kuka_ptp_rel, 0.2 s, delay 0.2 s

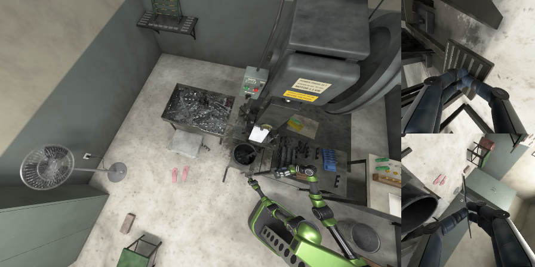R joints -52 67 48 34 -89 -105, 378 469 842, -75 58 -32, -56 -30 77, 0, tips 0 -8 144, 12 5 145, -12 5 146. L joints 59 1 56 0 -58 -24, 311 535 162, 52 36 -77, -63 -45 -63, 0, tips 0 -2 140, 12 -9 146, -12 -8 146. Torso joints 230. Base. Camera -38 898 2167, 21 27 -94, 61 -79 -9

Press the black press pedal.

R: PTP_REL {A1 -0.02, A2 -0.14, A3 0.28, A4 0.00, A5 -0.22, A6 0.15}
L: PTP_REL {A1 3.42, A2 -5.75, A3 13.68, A4 2.26, A5 -4.64, A6 -6.45}
L: GRIP(25.5)
L: SET_thumb({thumb_x 0.0, thumb_y 1.0, thumb_z 0.0})
SET_base({forward 0.3, left 0.3, turn_left 0.01})
